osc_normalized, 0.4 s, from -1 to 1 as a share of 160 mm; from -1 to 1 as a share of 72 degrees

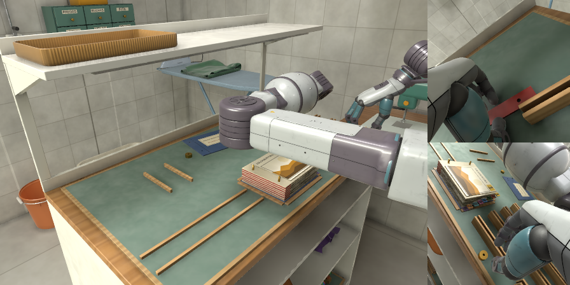R 514 -16 122, 0 0 -100, 63 78 0, 21, tips 21 48 153, 30 90 155, 6 89 155. L 826 61 8, 2 1 -100, -94 -35 -2, 13, tips 24 -34 133, 26 -82 135, 8 -54 93. Base. Camera -109 792 519, 83 -36 -43, -41 -91 -2

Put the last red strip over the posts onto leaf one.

[0.000, 0.000, 0.000, 0.000, 0.000, 0.000, 0.64, 0.000, 0.000, 0.000, 0.000, 0.000, 0.000, 0.000, 0.000, 0.000, 0.000, 0.000, 0.000, -0.001, -0.003, 0.000, 0.90, 0.000, -0.013, 0.000, 0.001, 0.034, -0.006, 0.000, 0.000, 0.000, 0.000, 0.000, 0.000]
